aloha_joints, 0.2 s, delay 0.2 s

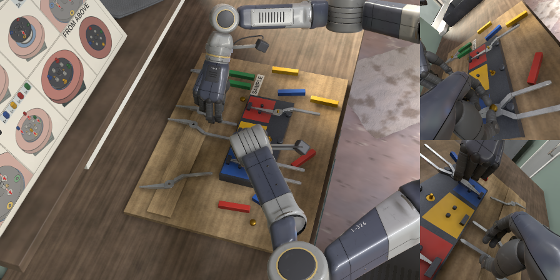R joints 20 75 -69 48 98 -80 -68, 597 -73 53, 0 0 -100, -1 100 0, 18, tips 15 30 124, 24 63 125, 7 63 125, -10 40 66, -21 39 59. L joints 41 84 -97 96 98 -49 -25, 463 48 48, 0 0 -100, -26 96 0, 2, tips 18 -34 106, 18 -57 109, 6 -45 65, -10 -42 58, -22 -41 52. Torso joints 496. Base. Camera 267 815 1094, 24 -59 -77, -95 -32 -5
[0.709, 1.463, -1.693, 1.673, 1.706, -0.857, -0.437, 0.02, 0.018, -0.034, 0.106, 0.018, -0.057, 0.109, 0.006, -0.045, 0.065, -0.010, -0.042, 0.058, -0.022, -0.041, 0.052, 0.344, 1.300, -1.197, 0.832, 1.716, -1.390, -1.194, 0.19, 0.015, 0.030, 0.124, 0.024, 0.063, 0.125, 0.007, 0.063, 0.125, -0.010, 0.040, 0.066, -0.021, 0.039, 0.059, 0.496, 0.000, 0.000, 0.000]

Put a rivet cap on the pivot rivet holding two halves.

[0.708, 1.449, -1.700, 1.662, 1.699, -0.852, -0.448, 0.00, 0.018, -0.037, 0.104, 0.019, -0.053, 0.106, 0.006, -0.045, 0.064, -0.010, -0.042, 0.058, -0.021, -0.040, 0.053, 0.343, 1.301, -1.197, 0.831, 1.716, -1.390, -1.194, 0.19, 0.016, 0.029, 0.125, 0.024, 0.063, 0.125, 0.007, 0.063, 0.125, -0.010, 0.040, 0.065, -0.022, 0.039, 0.059, 0.496, 0.000, 0.000, 0.000]
